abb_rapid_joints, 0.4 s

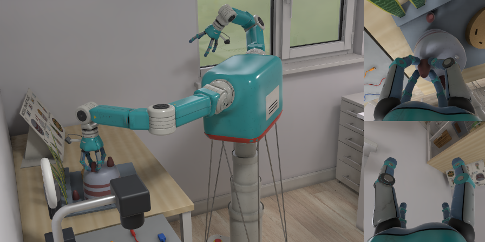R joints 97 91 -35 139 105 -98 29, 329 -278 434, 64 1 -76, 53 72 46, 126, tips 0 -73 123, 72 0 123, 0 72 123, -72 0 123. L joints 16 93 -15 86 93 -89 156, 372 622 161, 1 1 -100, 91 -41 0, 26, tips 0 19 123, 20 0 123, 0 -20 123, -20 0 123. Torso joints 436. Base. Camera -674 1853 920, 44 -82 -35, -89 -46 -5
T_ROB_R: MoveAbsJ [97.2,91.2,-35.1,139.0,105.4,-98.2,29.5], vmax, fine, tool0;
T_ROB_R: g_MoveTo 126.1;
T_ROB_R: Set_thumb [0.0,-72.6,123.2];
T_ROB_R: Set_index [72.4,0.0,123.2];
T_ROB_R: Set_middle [0.0,72.4,123.3];
T_ROB_R: Set_ring [-72.5,0.0,123.2];
T_ROB_L: MoveAbsJ [16.1,93.4,-14.5,86.2,93.2,-89.1,156.2], vmax, fine, tool0;
T_ROB_L: g_MoveTo 25.8;
T_ROB_L: Set_thumb [0.0,19.2,123.3];
T_ROB_L: Set_index [20.5,0.0,122.9];
T_ROB_L: Set_middle [0.0,-20.0,122.9];
T_ROB_L: Set_ring [-19.7,0.0,123.1];
Set_torso [436.0];
Set_base [0.0,0.0,0.0];

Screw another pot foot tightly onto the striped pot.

T_ROB_R: Set_thumb [0.0,-72.5,123.2];
T_ROB_R: Set_index [72.3,0.0,123.3];
T_ROB_R: Set_middle [0.0,72.3,123.3];
T_ROB_R: Set_ring [-72.3,0.0,123.3];
T_ROB_L: MoveAbsJ [16.2,93.1,-14.7,86.1,93.0,-89.0,156.1], vmax, fine, tool0;
T_ROB_L: g_MoveTo 6.1;
T_ROB_L: Set_thumb [0.0,4.9,116.8];
T_ROB_L: Set_index [2.0,0.0,114.4];
T_ROB_L: Set_middle [0.0,-1.7,114.4];
T_ROB_L: Set_ring [-0.5,0.0,113.9];
Set_base [0.1,0.0,0.0];
